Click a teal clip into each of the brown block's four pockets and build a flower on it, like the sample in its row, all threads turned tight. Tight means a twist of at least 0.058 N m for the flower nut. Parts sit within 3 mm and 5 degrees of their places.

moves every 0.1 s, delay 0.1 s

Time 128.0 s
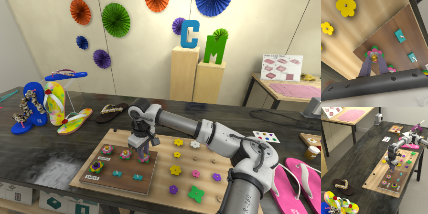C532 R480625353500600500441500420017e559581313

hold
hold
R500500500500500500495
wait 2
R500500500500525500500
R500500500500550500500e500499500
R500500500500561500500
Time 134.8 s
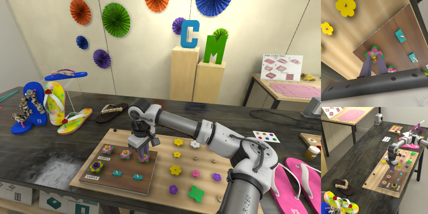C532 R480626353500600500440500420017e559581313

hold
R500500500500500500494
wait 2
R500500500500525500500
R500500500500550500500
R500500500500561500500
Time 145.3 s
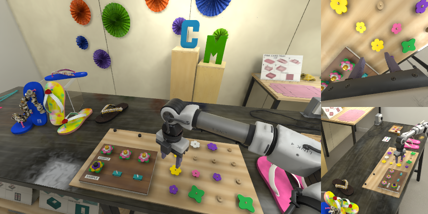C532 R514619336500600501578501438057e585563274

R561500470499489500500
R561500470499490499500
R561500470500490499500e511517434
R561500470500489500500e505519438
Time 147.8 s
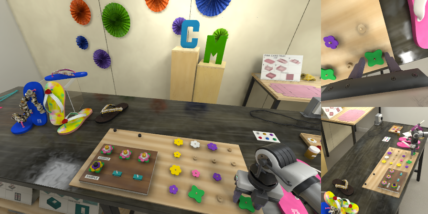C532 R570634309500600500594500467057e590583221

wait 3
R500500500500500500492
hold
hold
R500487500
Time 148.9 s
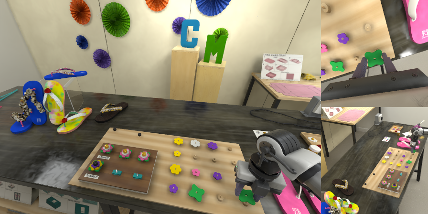C532 R562619310500600500595500468044e591574226

R442491513500497500500
R438500514500497500500
R438501514500497500500e500489554
R438500514500497501500e497492558
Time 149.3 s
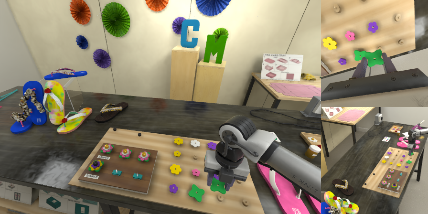C532 R538618316501600500596499472044e592569245

R438500514500497501500
R438501514500497501500
R438500514500497501500
R438500514501497501500
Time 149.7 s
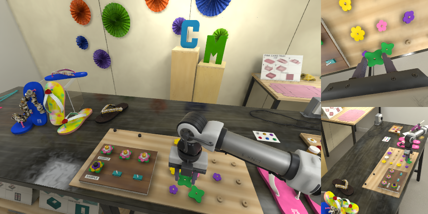C532 R512619322500600499597500476044e586564271

R438500514501497500500
R438500514500497500500
R438500514500497500500e457492558
R438500514500497501500e454495553
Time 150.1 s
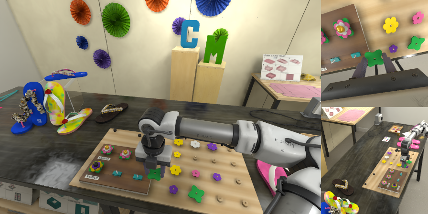C532 R486619328501600500598499481044e570559297

R438500514501497501500e451496548
R440500513501497500500
R444502513501497500500
R460508510
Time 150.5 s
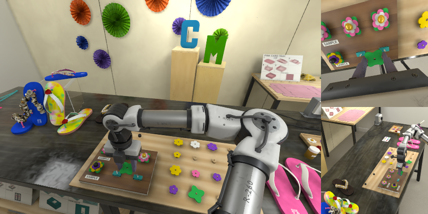C532 R461619334501600500599499485044e549557316

R477514506
R491513502500500501500
R497508501
hold
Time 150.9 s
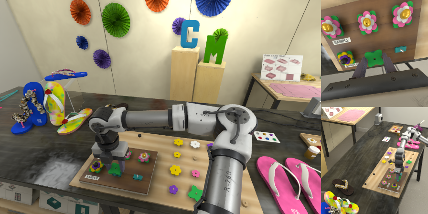C532 R454624335500600500599500485044e543559320

R501501500
hold
hold
R500502500
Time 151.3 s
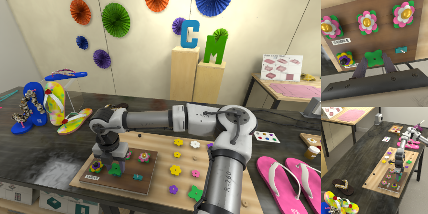C532 R455624335500600500599500485044e543560320

R500504500
R500508500
R500511500
R500512500
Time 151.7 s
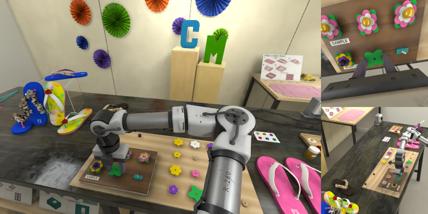C532 R455627335500600500599500485044e543561320

R500511500
R500507499
hold
hold
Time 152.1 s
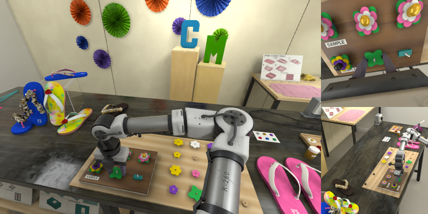C532 R455630335500600500599500485044e543562321

R500501500500500500510
hold
hold
hold
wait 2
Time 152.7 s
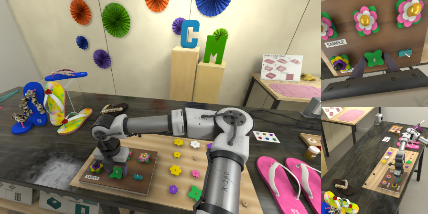C532 R455630335500600500599500485054e543562321

R500492500
R501480501
R511473508
R527474519500500500503
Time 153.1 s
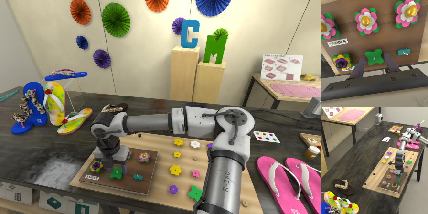C532 R455625335500600500599500486054e544559319

R542482529e531500481
R550492534e533507480
R553498535500501500500
R553500536
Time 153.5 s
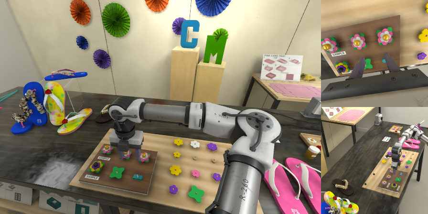C532 R473619347500600500599500485057e557560311

R553501536
R553501536
R553500535
R553500535
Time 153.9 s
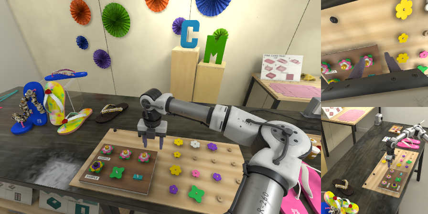C532 R495619362500600500599500485057e566563304

R552502535
R550506534
R540512527
R524519517
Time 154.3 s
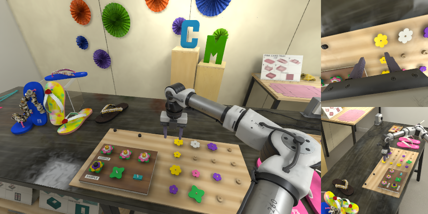C532 R517620376499600500599501485057e568566302

R510520508
R502513502
R500506500
hold
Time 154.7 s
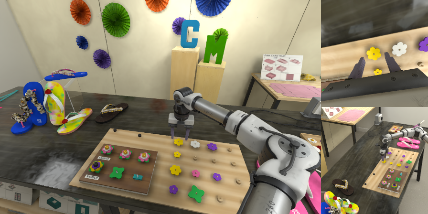C532 R521627379500600500599500485057e569569302

hold
hold
R499506501500499500500
R498512501
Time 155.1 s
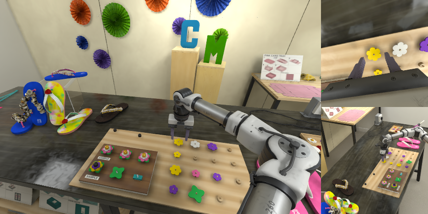C532 R521628379500600500599500485057e569569303

R498515501500499500500
R499513500
R500508500
R500503500
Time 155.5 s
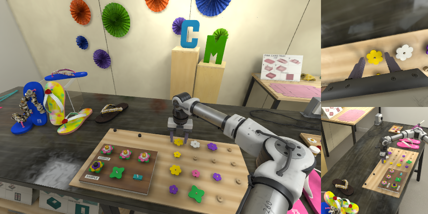C532 R520633379500600500599500486057e569572303

hold
R500500500500500500481
hold
hold
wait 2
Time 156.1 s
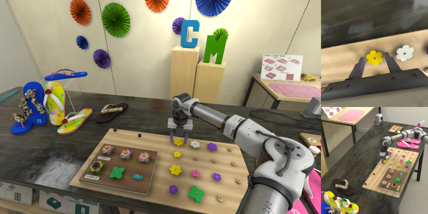C532 R520633379500600500599500486047e569572303

hold
hold
R500500500500500500492
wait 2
R499485499
R496471497500498500500
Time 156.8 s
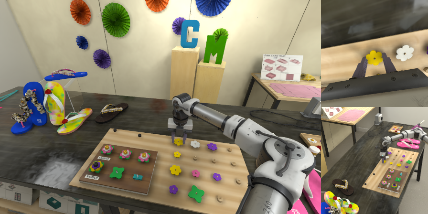C532 R520631379500600500599500486043e568571303

R482464488500493500500e497485500
R465469477499487500500
R453481468499483500500
R447493463499480500500
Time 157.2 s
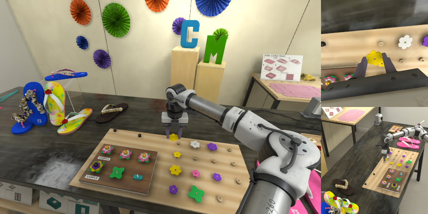C532 R508619371500600500600500502043e567565303

R444499462500479500500
R443500462500479501500
R443500462499479501500
R444501462499479500500
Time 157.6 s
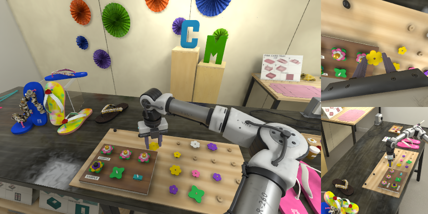C532 R484619355500600500595500532043e561564308

R444501462500479500500
R445500463500479501500
R451500467499482501500e469502521
R460502473499485500500e472503518
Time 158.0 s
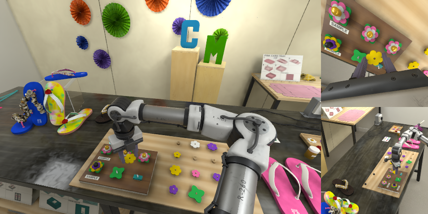C532 R462619340500600500581500558043e549563317

R474507482500490500500
R487511490500495500500
R495510496
R498507499
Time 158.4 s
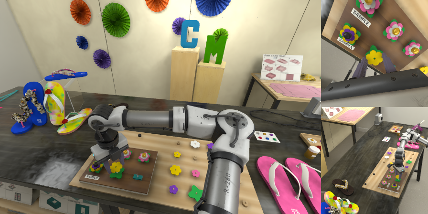C532 R454622335500600500575500566043e543564321

R500504500
hold
hold
hold
R500502500500499500500
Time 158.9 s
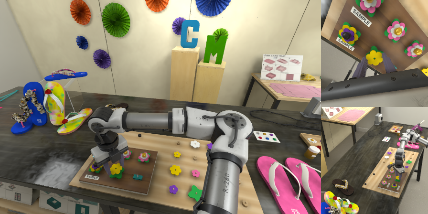C532 R454623335500600500576500566043e543565321

R500504500
R500507500
R500509500
R500510500
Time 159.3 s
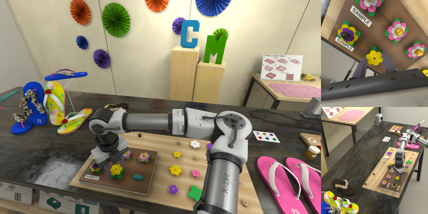C532 R454625335500600500575500566043e543566321

R500509500
hold
R500502500
hold
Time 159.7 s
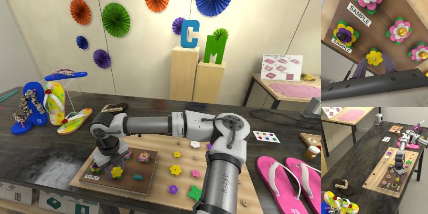C532 R454628335500600500575500566043e543567322

hold
R500501500500500500510
hold
hold
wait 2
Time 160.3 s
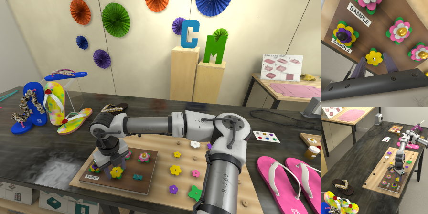C532 R454628335500600500575499566053e543567322

hold
R501493500
R502479500
R516473500500501500491
R539479500
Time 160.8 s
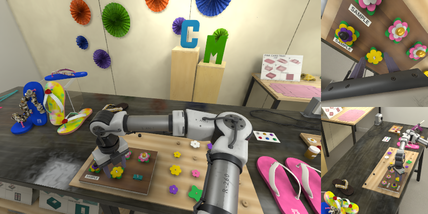C532 R455623335500600500575500566053e545564320

R558489499500502500500
R565496498499502500500e555508460
R566499498499502500500
R566500498499502500500
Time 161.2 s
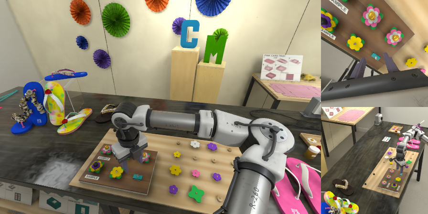C532 R479619334500600500577500564044e567566303

R566500498500502500500
R566501498500503499500
R566501498
R566500499500502500500e526514449
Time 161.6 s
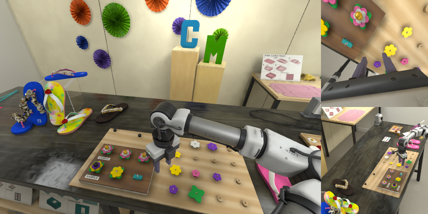C532 R506619333500600500579500561044e583569281

R566500499500502500500
R566500498500503499500
R565502498
R564504499500502500500
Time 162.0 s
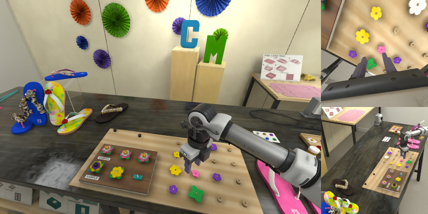C532 R534619332500600501581500559044e591574260

R553511499499502500500
R533519499
R514521500
R504514500
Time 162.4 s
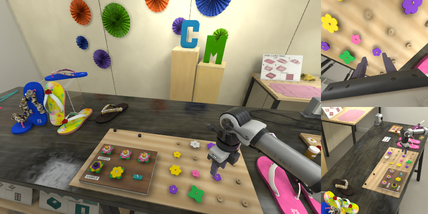C532 R553625332499600500582501557044e592579252

R501506500
hold
hold
hold
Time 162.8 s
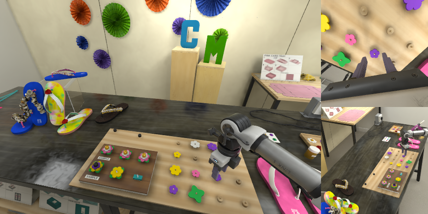C532 R553627332500600500582500557044e592579251

R499506501
R499513502
R500516502
R500514500
R500508500
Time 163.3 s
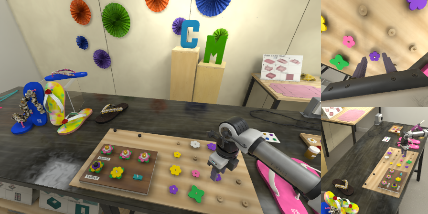C532 R553632332500600500582500557044e592582252

hold
hold
R500500500500500500481
hold
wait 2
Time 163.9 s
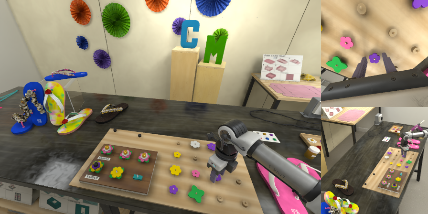C532 R553633332500600500582500557044e592582252

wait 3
R500500500500500500492
hold
hold
R499485500
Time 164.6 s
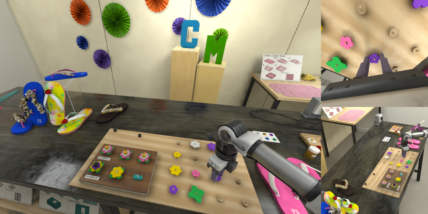C532 R553633332500600500582500557030e592582252

R495470500e499487504
R478464500500497500500e497483514
R457469501500494500500e495485526
R442481502500492500500e492486536
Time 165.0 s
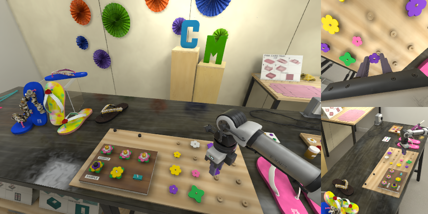C532 R544621333500600500580500561030e591576257

R434493502500492500500e489489543
R432500502500491500500e485491548
R431500502500491501500e480493552
R431500501500491501500e475494554
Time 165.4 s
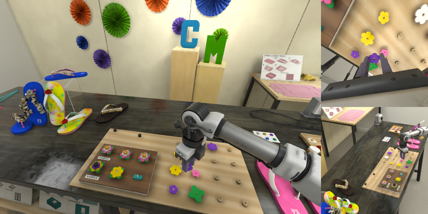C532 R516619334500600500571500570030e585572277

R431500501500491501500
R432501502500491500500
R432500502500491500500
R432500502500491501500
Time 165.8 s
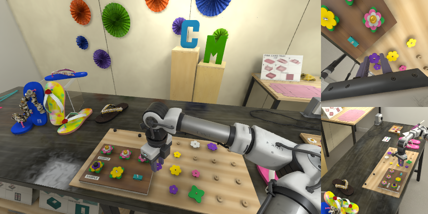C532 R487619335501600500561500579030e570568300

R432500502500491501500
R436500501500492500500
R442501501501493500500
R459507501501495501500
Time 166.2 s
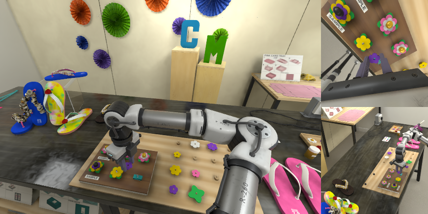C532 R461619335501600500552500585030e549565318

R476512501500496501500
R491512501
R497508500
R500504500
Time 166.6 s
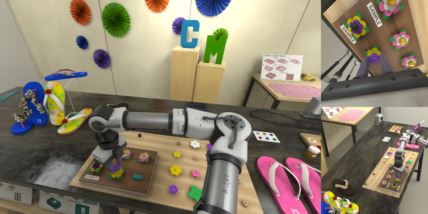C532 R454623336500600500549500587030e543567322

hold
hold
hold
R500501499
R500504499
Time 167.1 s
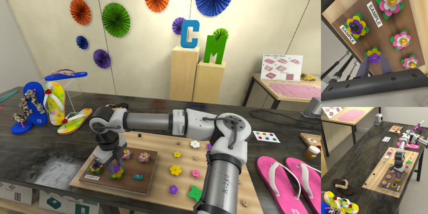C532 R454624335500600500549500587030e543567322

R500509499
R500512500
R500508500
hold
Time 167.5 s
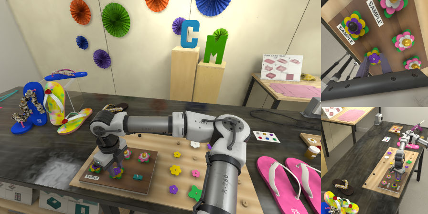C532 R454627335500600500549500587030e543569322

hold
hold
R500501500500501500511
hold
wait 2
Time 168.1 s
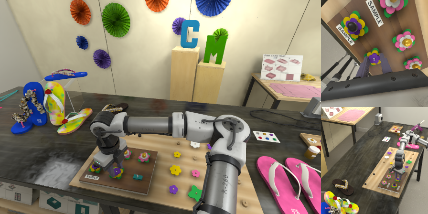C532 R454627335500600500550500587041e543569322

hold
hold
R500493501500499500500
R499480502500498500500e498495500
R495475516500490500489
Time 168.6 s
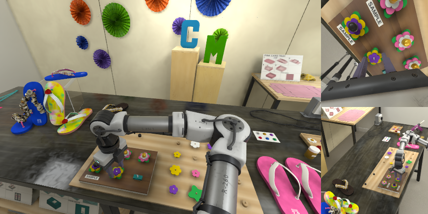C532 R454624336500600500549500587041e543568322

R489482537500476500500
R484492554500465500500
R481498560500461500500
R481500562501460500500
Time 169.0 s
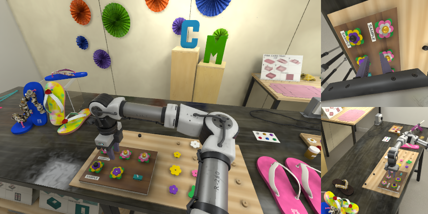C532 R448619355500600499507501600030e533569326

R481500562501460500500
R481500563501459500500
R481500563501459500500
R482501560501461500500
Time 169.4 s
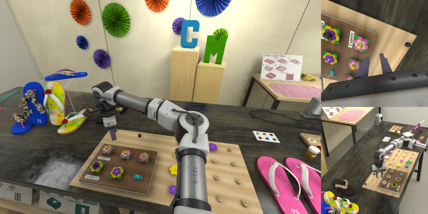C532 R441619381500600499451501587030e515571331

R484501555501465500500
R486502549501469500500
R489508538502475500500
R492514526502482500500
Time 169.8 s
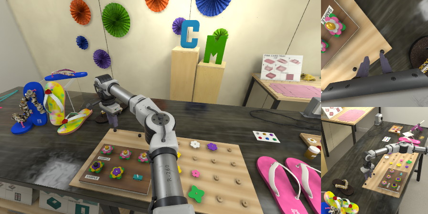C532 R435620401500600499418501557030e492573332

R496517515501490500500
R498515508501496500500
R499511503
R500507501
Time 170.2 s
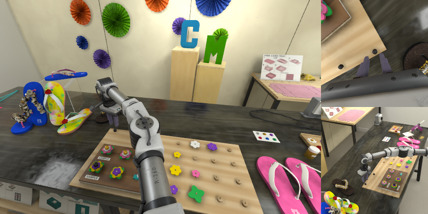C532 R434626405500600500413500549030e485576331

hold
R500501500
hold
hold
R498508499
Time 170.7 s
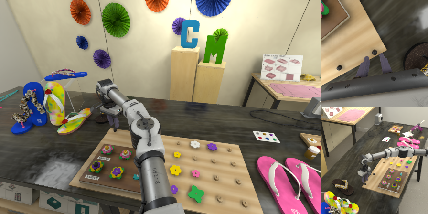C532 R434627405500600500413500549030e486576331

R497516498
R498521499
R500518500
R500511500
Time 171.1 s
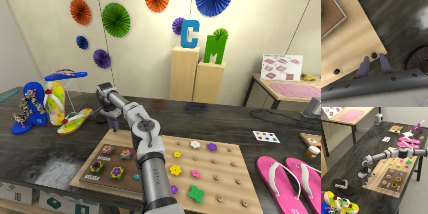C532 R433633404500600500413500549030e487580332

hold
R500500500
R500500500500500500482
hold
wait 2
